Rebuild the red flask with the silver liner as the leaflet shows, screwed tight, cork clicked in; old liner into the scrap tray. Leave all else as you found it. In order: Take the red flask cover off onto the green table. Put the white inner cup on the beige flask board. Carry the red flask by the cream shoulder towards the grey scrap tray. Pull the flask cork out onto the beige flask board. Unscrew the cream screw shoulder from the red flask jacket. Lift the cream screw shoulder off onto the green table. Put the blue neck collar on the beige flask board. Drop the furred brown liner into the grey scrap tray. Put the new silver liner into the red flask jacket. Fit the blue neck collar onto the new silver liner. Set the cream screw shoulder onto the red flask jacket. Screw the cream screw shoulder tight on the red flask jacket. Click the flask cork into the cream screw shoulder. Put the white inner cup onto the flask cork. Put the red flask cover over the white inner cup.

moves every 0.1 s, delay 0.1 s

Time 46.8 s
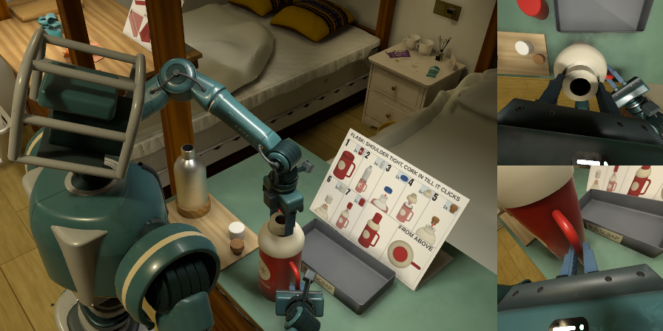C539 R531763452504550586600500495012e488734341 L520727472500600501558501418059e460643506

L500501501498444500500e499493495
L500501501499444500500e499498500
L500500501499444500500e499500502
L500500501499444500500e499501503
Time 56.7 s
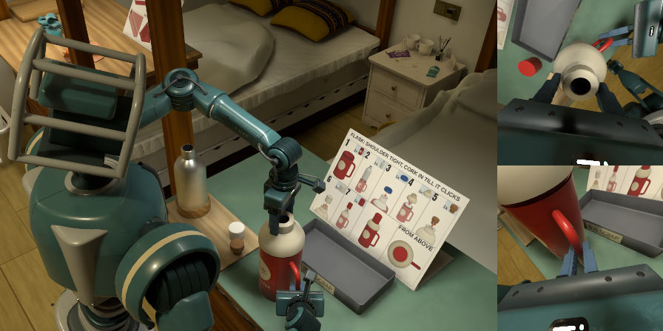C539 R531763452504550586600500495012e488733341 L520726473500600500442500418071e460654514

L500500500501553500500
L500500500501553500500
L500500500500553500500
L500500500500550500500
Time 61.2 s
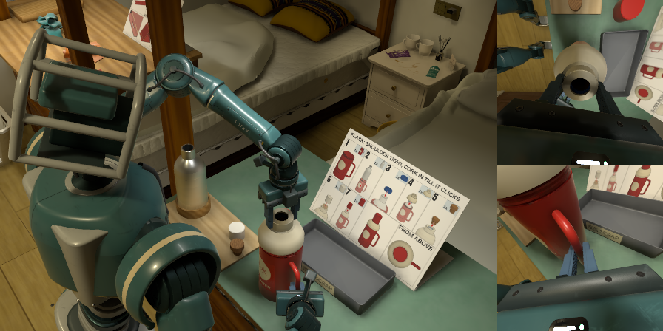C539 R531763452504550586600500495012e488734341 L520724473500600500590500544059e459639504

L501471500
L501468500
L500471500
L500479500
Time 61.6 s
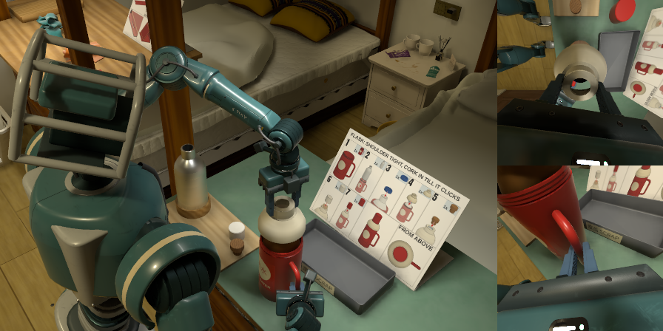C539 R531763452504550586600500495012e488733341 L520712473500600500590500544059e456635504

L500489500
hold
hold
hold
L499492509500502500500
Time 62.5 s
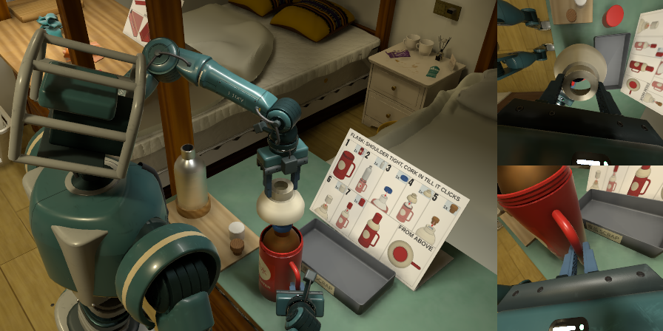C539 R531763452504550586600500495012e488734341 L519703481500600500592500538059e451631509

L493505553501510500500
L493507552501510500500
L493509552501511500500
L493511552500511500500
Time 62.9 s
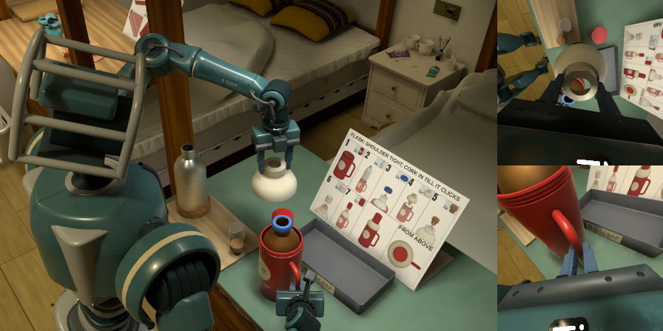C539 R531763452504550586600500495012e488733341 L515705503500600500597500524059e445635521

L493514551500510500500
L493518550500510500500
L493523548501510500500
L494529543501510500500e495518513
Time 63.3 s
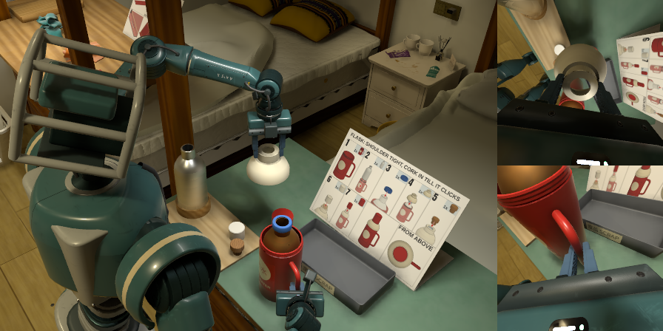C539 R531763452504550586600500495012e488733341 L512711525500600500600500508059e439641530

L495535539501511500500
L496540533500511500500
L496545528500510500500
L497548522501510499500
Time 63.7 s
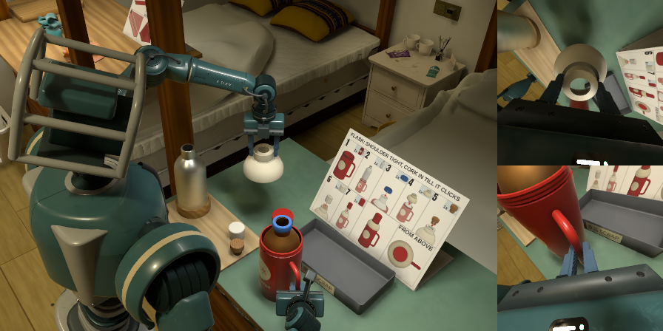C539 R531763452504550586600500495012e488733341 L510725541500600500600500492059e438651536

L498550516501510499500
L499551512500510500500
L499552508500510500500
L499552506500511500500
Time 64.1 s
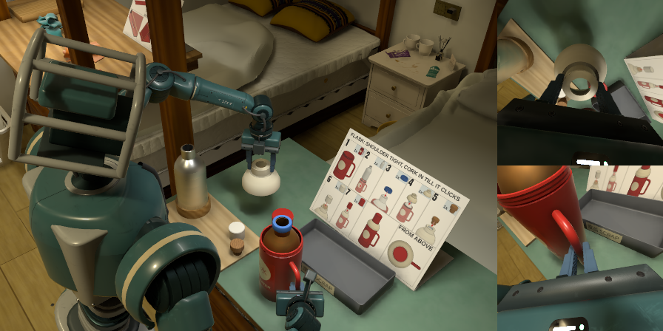C539 R531763452504550586600500495012e488733341 L508747549500600500597500478059e440664537

L500550504500510500500
L500542501501508499500
L500532500501506499500
L500523500
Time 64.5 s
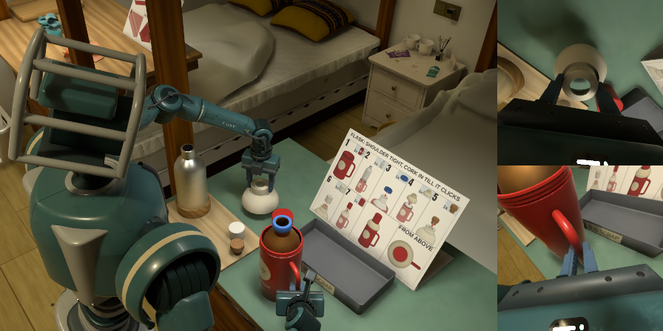C539 R531763452504550586600500495012e488733341 L508767551500600500593500464059e443679535

L500516500
L500508500
hold
L500503500
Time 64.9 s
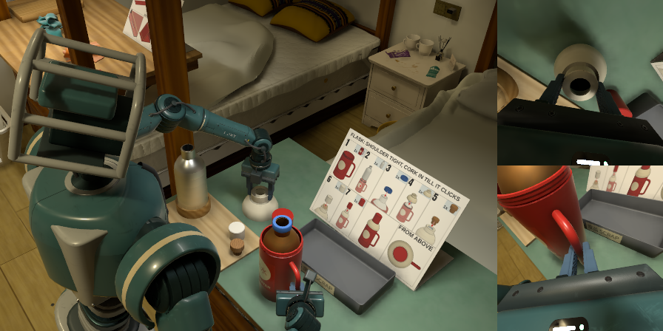C539 R531763452505550586600500495012e488733341 L508774551500600501592500461059e445684533

hold
L500503500500500499515
hold
hold
hold
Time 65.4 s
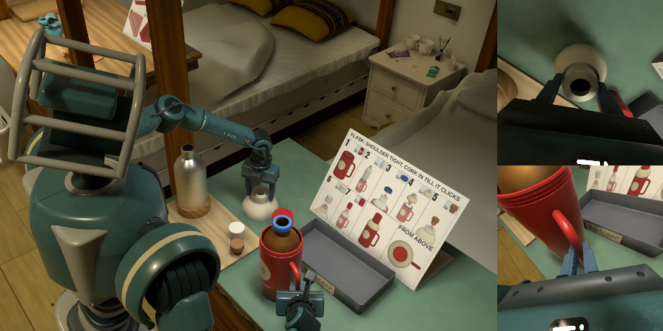C539 R531763452504550586600500495012e488733341 L508775551500600501592500461071e445684533

L500497500
L500485500
L501471497500501500495
L503462486500504500500e497467506
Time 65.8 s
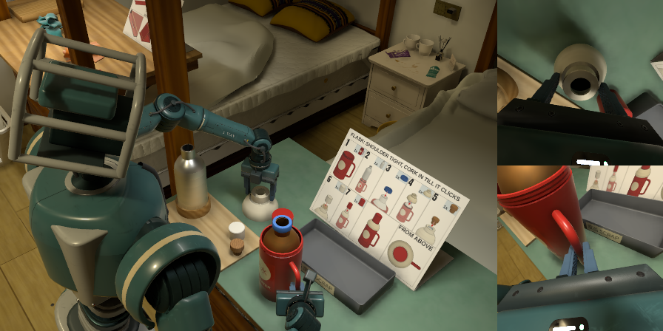C539 R531763452504550586600500495012e488733341 L508773551500600501592500461074e444682534

L504461472499507501500e497467503
L505464462499508501500e501469499
L506467458500507500500e502470496
L506468456500507500500e504474494
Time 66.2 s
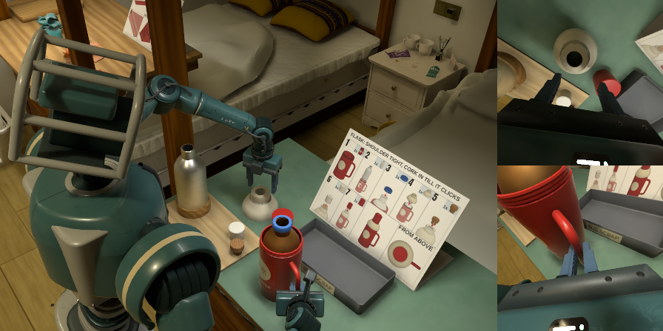C539 R531763452504550586600500495012e488734341 L510757541500600500589500454069e443669536

L506468457500508500500
L507467457499508500500
L507467457499507501500
L506467457500507501500
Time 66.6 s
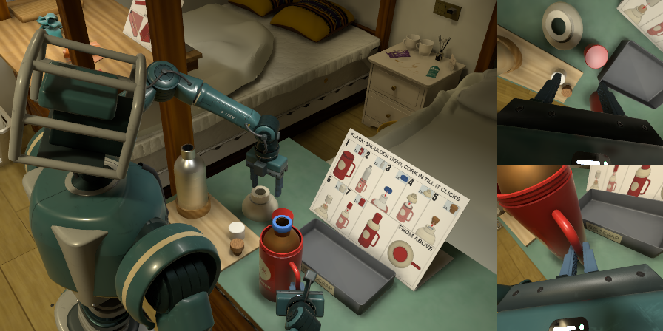C539 R531763452504550586600500495012e488734341 L512743523501600501583500444069e444658533

L506467458500508500500
L506466458500508500500
L506467458499508500500
L506468457499507500500
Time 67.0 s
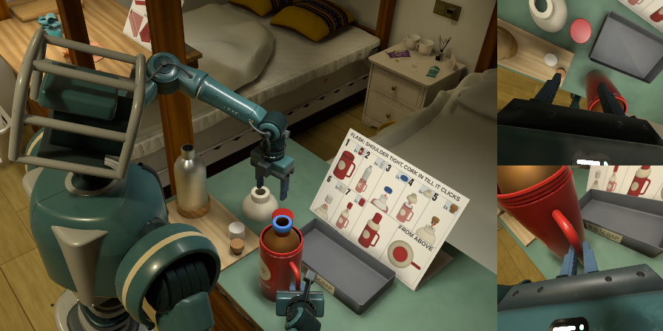C539 R531763452504550586600500495012e488734341 L515729504500600501576500436069e448649527

L506470456500507501500
L507474454500508501500
L507479454500507500500
L505488461500506500500
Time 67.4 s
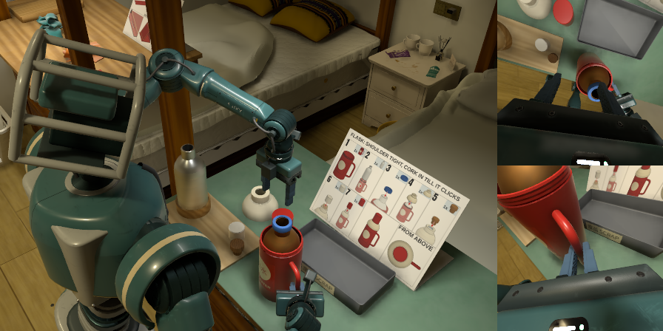C539 R531763452504550586600500495012e488734341 L518716486500600501569501427069e453643518

L504496470499504500500
L503500483499502500500
hold
hold
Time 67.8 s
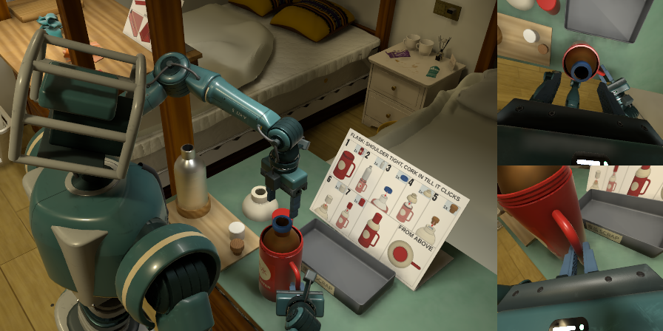C539 R531763452504550586600500495012e488734341 L520713473500600500564500423069e457642510

hold
hold
L501514500e502503499
L502528500500501500500
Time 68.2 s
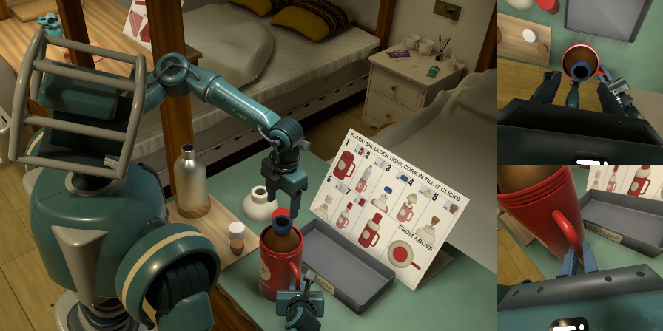C539 R531763452504550586600500495012e488734341 L520713472500600500564500423069e457642510

L502532499
L501527500500500500460
L500518500500500500460
L500510500500500500460
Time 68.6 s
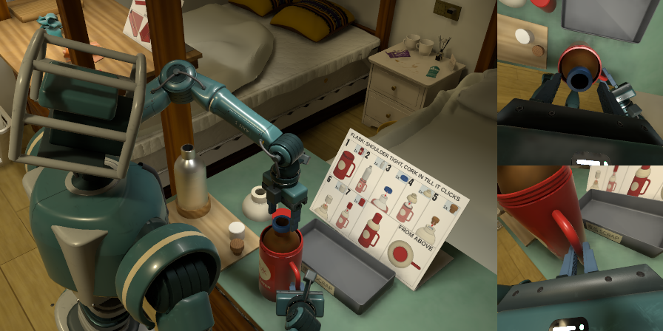C539 R531763452504550586600500495012e488733341 L520724472500600500564500423066e460647510

L500503500500500500460
L500501500500500499460
L500501500500500500490
L500501500500500500490
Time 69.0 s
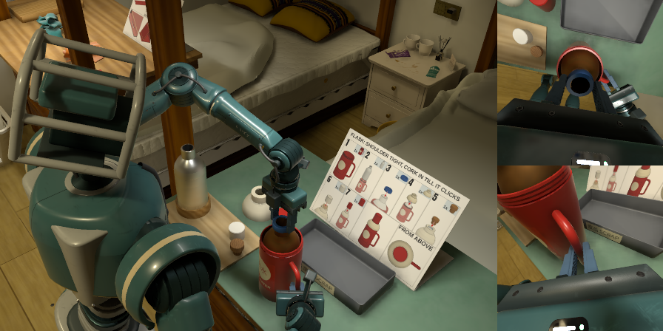C539 R531763452504550586600500495012e488733341 L520727472500600500563500423048e460648510

L501501500500500500490
hold
hold
hold
L500489500
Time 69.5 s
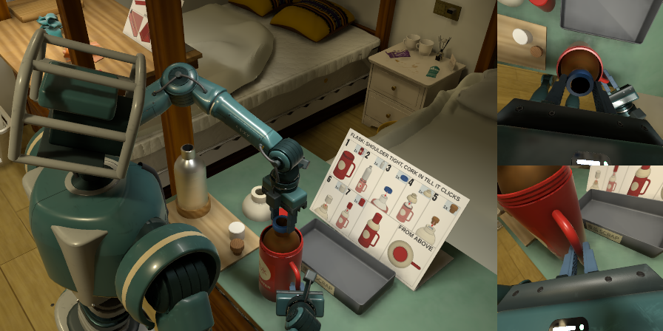C539 R531763452504550586600500495012e488734341 L520727472500600500563500423048e460648510

L500478500
L500474501
L500478500
L500487500
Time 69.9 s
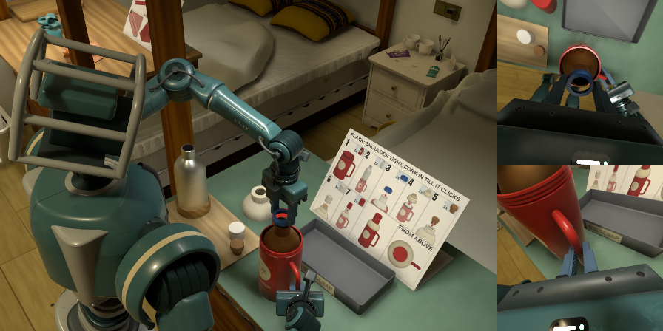C539 R531763452504550586600500495012e488733341 L520720473500600500563500423048e459645510

hold
hold
hold
L492495507500502500500
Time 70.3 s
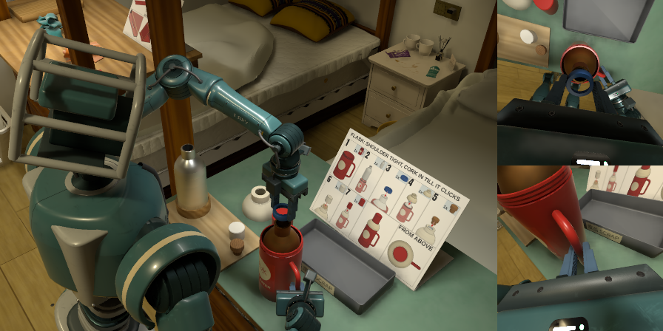C539 R531763452504550586600500495012e488733341 L520716473500600500563500423048e458643510

L481492515500504500500
L470501523500506500500
L463516527500507500500
L462527529500508500500
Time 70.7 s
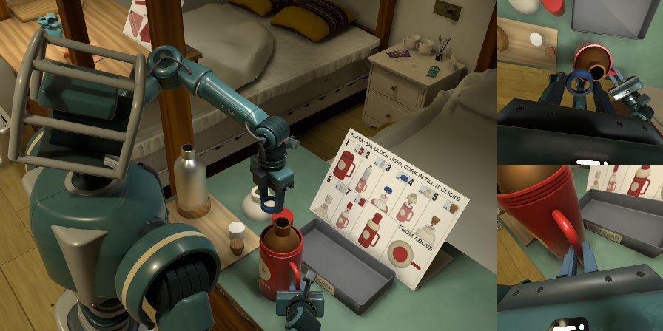C539 R531763452504550586600500495012e488733341 L511716479500600500558500419048e452641517

L462531529500508500500
L464534527500508501500e476508526
L466536526500508501500e479510522
L468539524500508500500
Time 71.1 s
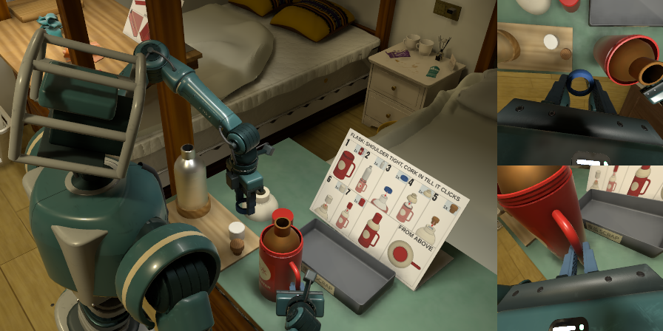C539 R531763452504550586600500495012e488733341 L495730491500600500548500412048e441643530

L469542523500508500500
L472545521500508500500
L475546519500507500500e488529516
L479549516500508500500e486542518
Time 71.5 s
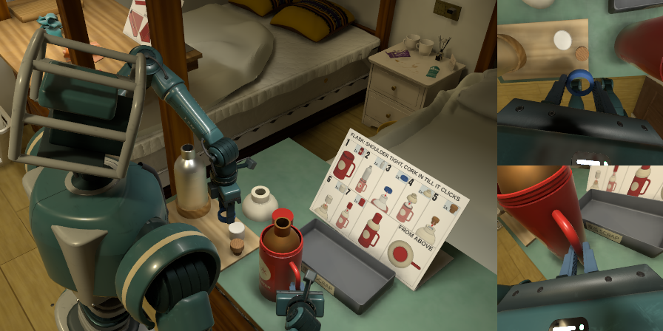C539 R531763452504550586600500495012e488733341 L482748501500600500537500407048e433651538

L482551514501508500500e486549516
L487553511501507500500e489550511
L491552507500507499500e494545504
L495546504500506499500e497539500
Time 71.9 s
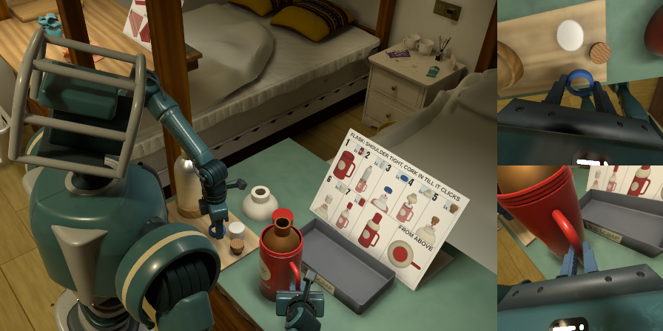C539 R531763452504550586600500495012e488733341 L475770506500600500527500404048e428670545

L497537502500505500500e498532498
L500526501
L500518500
L500509500
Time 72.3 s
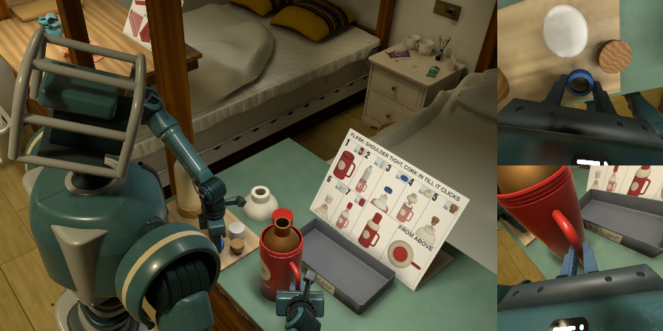C539 R531763452504550586600500495012e488733341 L474784507500600500521500402048e428684544

hold
hold
L500502500500500499516
hold
L500501500500500500500
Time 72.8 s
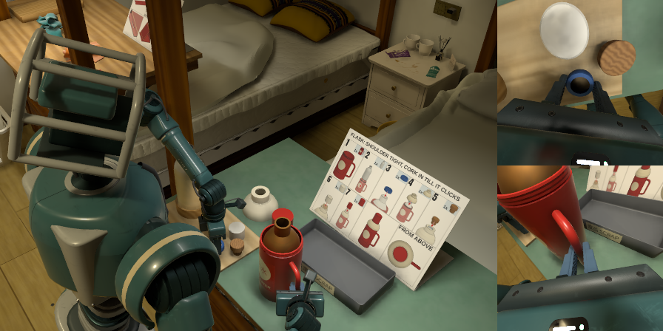C539 R531763452504550586600500495012e488733341 L474786507500600500521500402051e428685544

hold
L501491499500500499497
L503476498500501498500
L508462495501502495500
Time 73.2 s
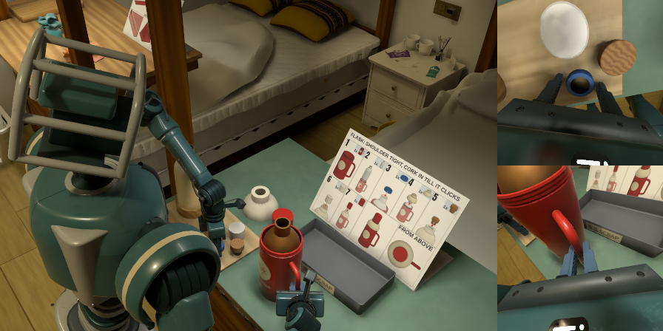C539 R531763452504550586600500495012e488733341 L474785507500600500521500402061e428685544

L514454490502503492500
L519451484502504491500e502474501
L523450481501504491500e506473498
L525452480501504490500e508476496
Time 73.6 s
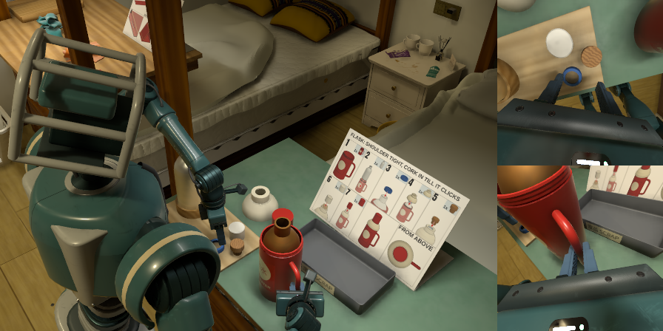C539 R531763452504550586600500495012e488733341 L480767503511599502517500401061e426675545

L526453479501504490500e510477494
L527454478501505490500e512478492
L528454476501505490500e513478491
L529455475501504490500e515480489
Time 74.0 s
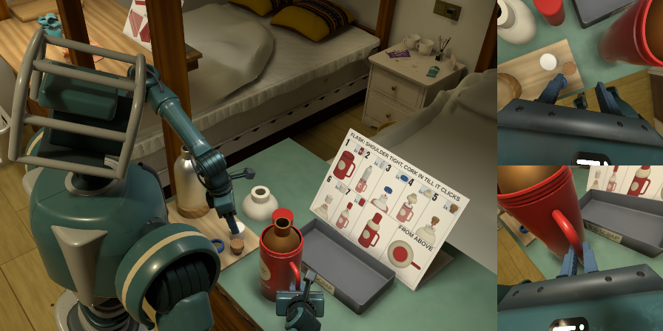C539 R531763452504550586600500495012e488734341 L491746494525597503510500401061e430665543

L530457475500504490500e515482488
L532460473500504490500e517483486
L534462471500504489500e520484483
L532470472500504491500
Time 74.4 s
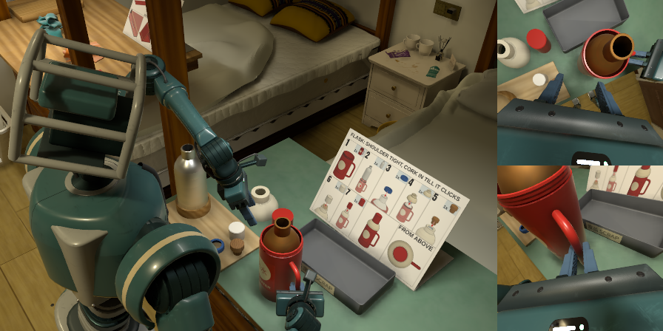C539 R531763452504550586600500495012e488734341 L504728483540592502504500400061e437657538

L527481476500503493500
L519492484500502495500
L509497493
hold
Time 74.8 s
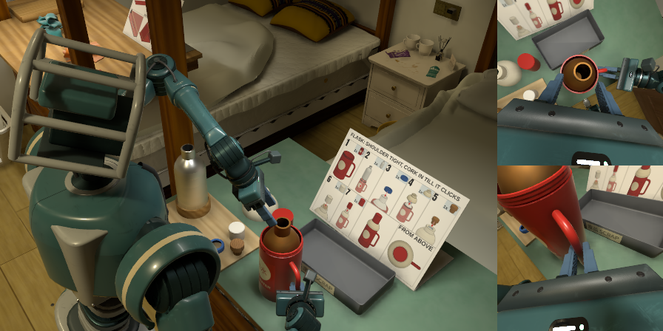C539 R531763452504550587600500495012e488733341 L515719473549587500500501400061e445654531

hold
hold
hold
L507512500
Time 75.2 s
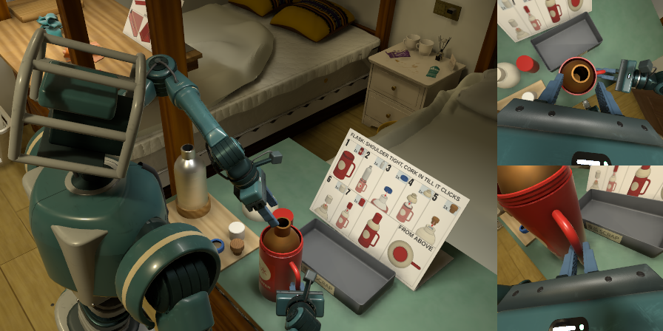C539 R531763452504550586600500495012e488733341 L515718473550587500500500400061e445654531

L513524499
L515528499
L514523499500500499460
L509515500500500499460
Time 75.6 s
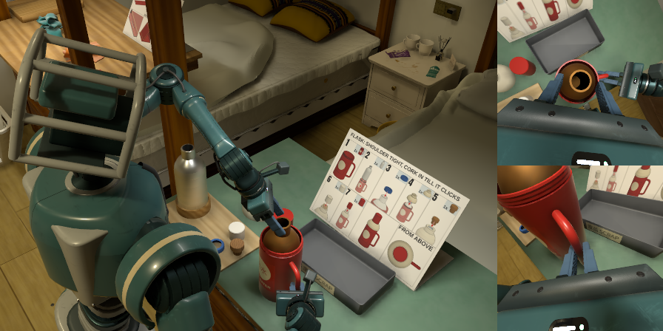C539 R531763452504550586600500495012e488733341 L520727472550587500500500400061e448659529

L504507500499500500460
L502502500500500500460
L500501500500500500490
L500501500500500500490
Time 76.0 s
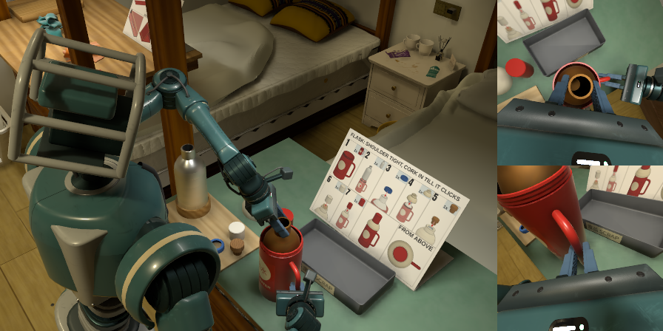C539 R531763452504550586600500495012e488733341 L522730472550587500500501400042e450662528

L500501500499500500490
Le500497499
hold
hold
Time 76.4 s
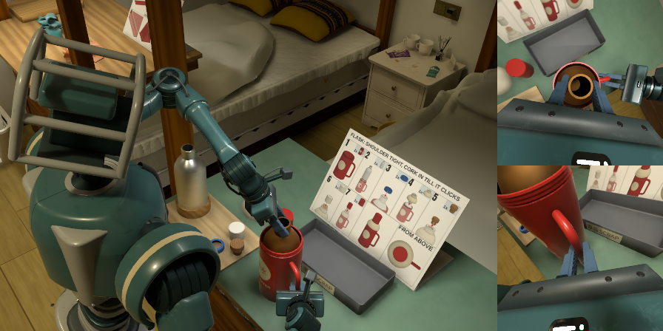C539 R531763452504550586600500495012e488733341 L522730472550586500500500400041e450661528

hold
L500489500
L500476500
L501462500
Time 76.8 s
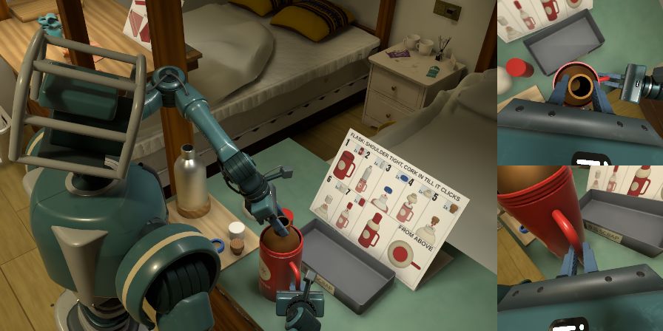C539 R531763452504550586600500495012e488734341 L522728472550587500500500400041e450660528

L500455500
L501452500
L501453500
L501454500e492476497
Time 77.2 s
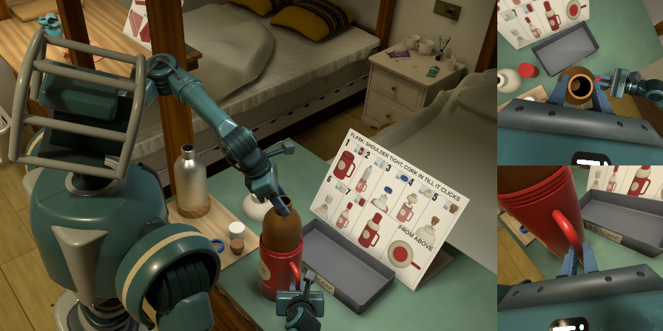C539 R531763452504550586600500495012e488734341 L522709472549587499500499400041e447652529

L500454501501500499500
L500454501
L500457500
L501464500
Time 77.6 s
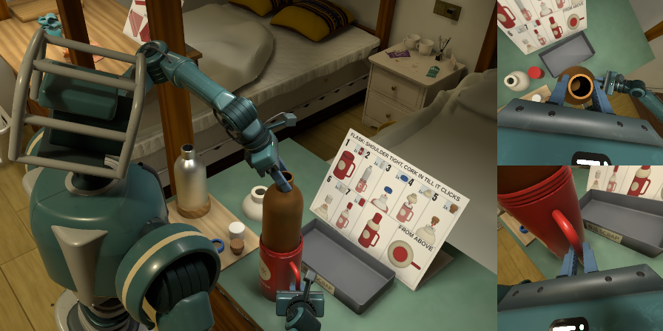C539 R531763452504550587600500495012e488733341 L522690472550587500500500400041e444642527

L501474500
L500486500
hold
hold
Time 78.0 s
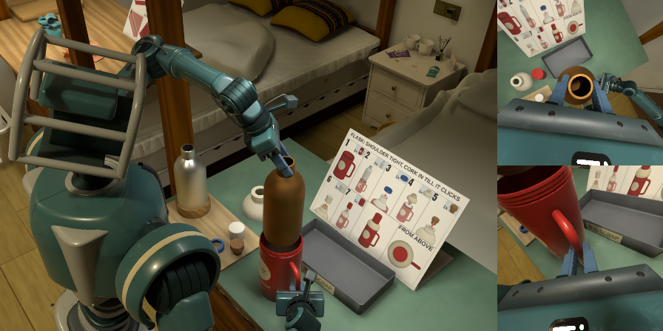C539 R531763452504550586600500495012e488733341 L522681472550587500500500400041e442638526

hold
L506488502500502500500
L514478505500505500500
L528476509500508499500
L539483512500509499500
